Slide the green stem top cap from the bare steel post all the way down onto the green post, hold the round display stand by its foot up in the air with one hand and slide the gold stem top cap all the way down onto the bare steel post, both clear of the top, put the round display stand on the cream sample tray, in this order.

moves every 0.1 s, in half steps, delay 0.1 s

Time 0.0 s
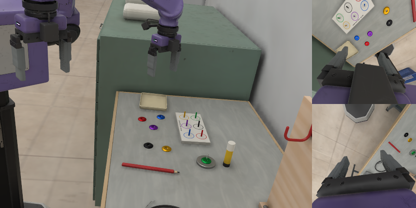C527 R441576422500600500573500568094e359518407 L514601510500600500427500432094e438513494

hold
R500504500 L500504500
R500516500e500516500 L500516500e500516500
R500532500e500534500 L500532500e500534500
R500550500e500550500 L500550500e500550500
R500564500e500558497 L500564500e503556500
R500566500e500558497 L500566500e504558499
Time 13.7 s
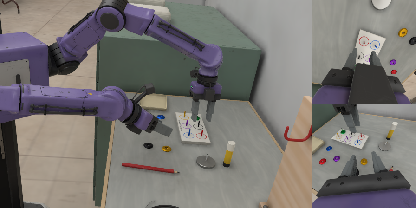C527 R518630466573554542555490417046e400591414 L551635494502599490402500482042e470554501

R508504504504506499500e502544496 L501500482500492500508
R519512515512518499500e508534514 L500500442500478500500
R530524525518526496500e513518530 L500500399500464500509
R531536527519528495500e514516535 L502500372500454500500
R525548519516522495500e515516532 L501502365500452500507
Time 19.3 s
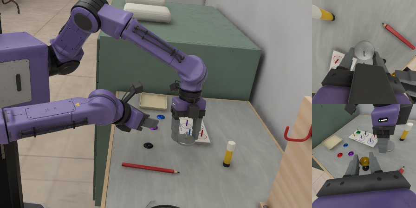C527 R506626469562547563571500430031e395605404 L533637466503599490403500475059e456552486

R433466502501456502500 L424488539500548500500e447460523
R445470507500462500500 L423488537500548500500
R466480519500472500500 L426488538501548502500
R484488525500482500500 L426490538501548502500
R499498528 L426490538501548502500
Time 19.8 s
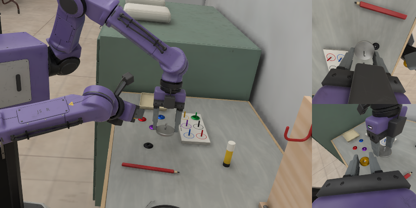C527 R495620470543547577588500452031e393606400 L518635474500599489400501508059e445543492

R506500523500496500500 L426490538501546502500
R505500513 L429490535500544500500e449474532
L435490533500540500500e452478530
L448492525500532500500e462484522
L464494518501524502500e474490518
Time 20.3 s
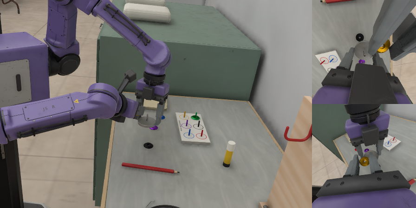C527 R495619474540547578589500454030e395606403 L504633481497599490408501538059e435537499

L480496510
hold
R500500500
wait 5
R503500508
R508500517
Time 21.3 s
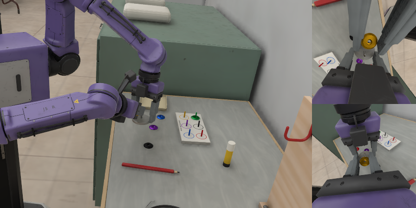C527 R496620474541547578589500454030e395606403 L500633483495599491411500546059e431536501

R515500529
R520500538 L498498501
R520502538
R517504535
R511506524
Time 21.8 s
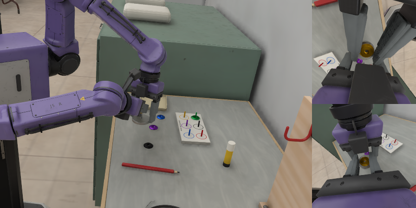C527 R499620479540547579589500454030e398605408 L500633483495599491411500546059e431536501

R505508513
R502512506
R501512502
R500512500
R500510500
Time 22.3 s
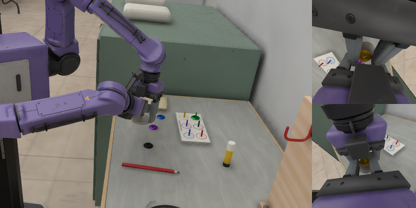C527 R500622483540547578589500454030e399606411 L500632483495599491411500546059e431536501

hold
hold
hold
hold
R498504501
R498512501
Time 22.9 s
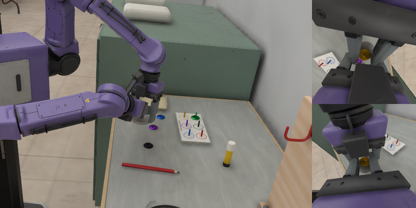C527 R500623483541547578589500454030e399607411 L500632483495599491411500546059e431536501

R500520500
R499524498
R499522498
R499518498
R500512500
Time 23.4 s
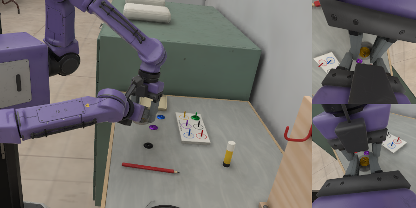C527 R500627483541547578589500454030e399609411 L500632483495599491411500546059e431536501

R500506500500500500510
R498502501500500500503
hold
hold
hold
R500500500
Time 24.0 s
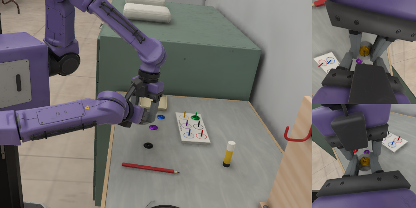C527 R500628482540547578589500454033e399610411 L500633483495599491411500546059e431536501

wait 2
R496498495
R492494486
R485486471
R477478457
R463470443 L500498503500502500500
R452464436 L502500509
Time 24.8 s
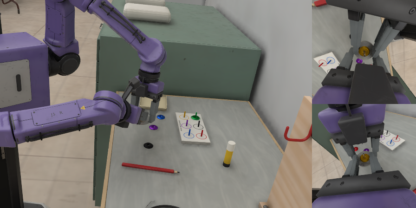C527 R498626478541547578589500454033e397609408 L500632483495599491411500546059e431536501

R448464439 L504500528500506500500
R453468450e460482445 L508502552500512500500
R467478467 L514502583500518500500
R482488484 L518504608500524500500e523492533
R492496493 L520506624500526500500e525498513
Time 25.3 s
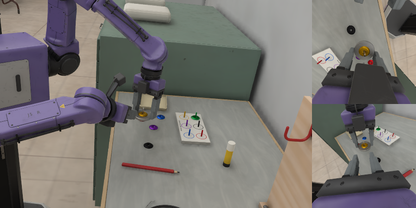C527 R489620467541547578589499454033e389607396 L502633492494599491415500552059e433535504

L522506630500528500500e528506491
L521506631500528500500e537514479
L521504631502530499500e543514484
L522504632502530499500e552516492
L523504634502530499500e558512516
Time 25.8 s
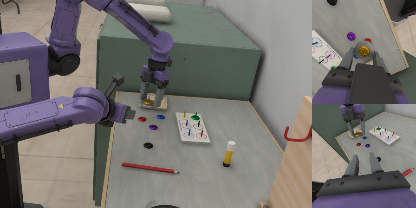C527 R488619467541547578589500454033e388606395 L507634518492599492427500568059e440536505

L523504634502528499500e558508539
L522506630502528499500e554504557
L518514618502526499500
L515522597502522499500
L510534568502516499500
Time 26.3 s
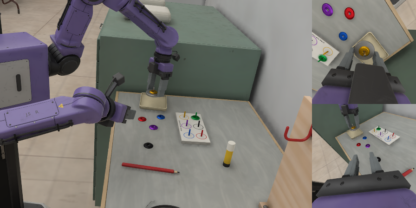C527 R488619467541547578589500454033e388606395 L511636544491599493441501581059e452537513

R498500501500500500537 L508540542
L503538520
L501528507
R499498498 L500516500
hold
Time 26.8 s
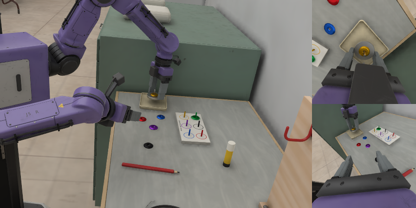C527 R488620467541547578589500454070e388606395 L513644551491599494446500584059e458539520

hold
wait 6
L498504501
L498510501
L498518501
L500522500e516510498
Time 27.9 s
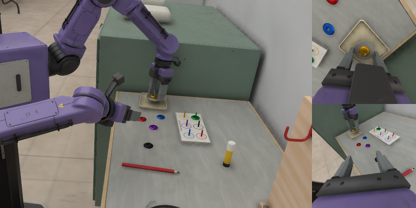C527 R488619467541547578589500454070e388606395 L513645551491599494446500584059e459540520

L500522500
L499520498
L499514498
L499510498500500500510
L500504500500500500509
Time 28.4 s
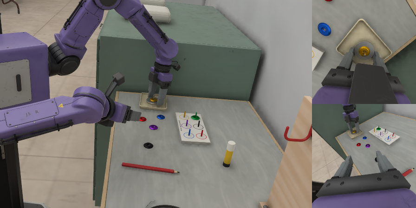C527 R488619467541547578589500454070e388606395 L512649551491599494446500584059e462541520

hold
hold
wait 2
L500494500
L500486500
L500470500
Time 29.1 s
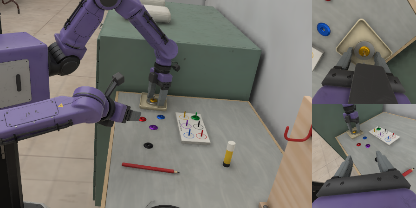C527 R488619467541547578589500454070e388606395 L513650551491599494446500584068e462542520

L500456500
L500440500
L500428500e465484487
L498418501e462482487
L497418500500500500514e462484487
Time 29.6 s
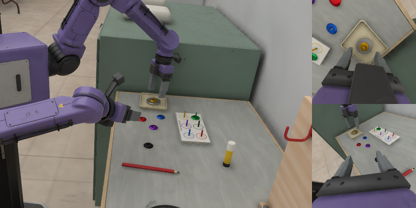C527 R488619467541547578589500454070e388606395 L513639551492599494446500584068e457539519

L499430498
L500450500
L500472500
hold
hold
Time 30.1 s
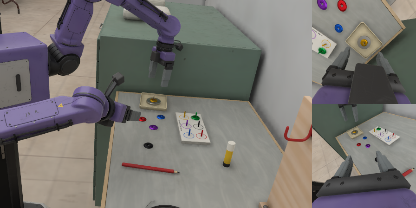C527 R488619467541547578589500454070e388606395 L513628551492600494446500584082e451536517

hold
hold
hold
hold
hold
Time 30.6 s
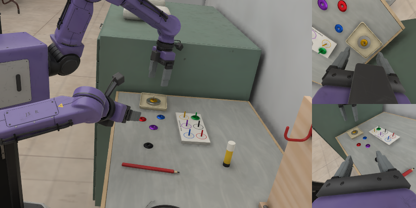C527 R488619467541547578589500454070e388606395 L513627551492599494446500584082e451536517

hold
hold
hold
hold
hold
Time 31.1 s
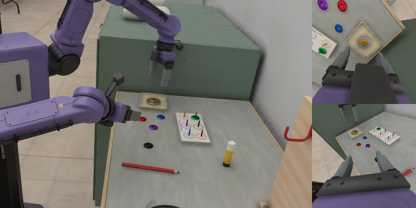C527 R488619467541547578589500454070e388606395 L513627551492599494446500584082e451536518

done
